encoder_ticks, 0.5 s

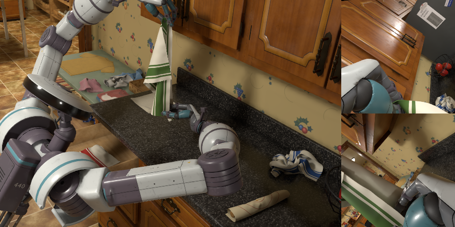R joints -25 134 55 108 30 39 157, 651 30 1140, -61 79 -10, 79 61 -3, 21, tips 22 37 153, 30 79 155, 6 78 154. L joints -14 136 106 89 110 -65 -11, 683 91 1516, 54 -21 -81, -33 83 -44, 0, tips 22 -49 154, 30 -64 155, 6 -59 153. Torso joints 301. Base. Camera -305 -1171 1957, 55 68 -47, 79 -60 6
1767,3574,2673,3274,2388,2489,3835,21,22,37,153,30,79,155,6,78,154,1884,3594,3248,3060,3299,1311,1927,0,22,-49,154,30,-64,155,6,-59,153,301,0,0,2048

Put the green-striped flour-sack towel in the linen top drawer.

1767,3574,2673,3274,2388,2489,3835,5,21,45,153,30,68,155,6,71,154,1884,3594,3249,3060,3300,1311,1926,0,26,-84,138,28,-40,144,7,-50,148,301,0,0,2048
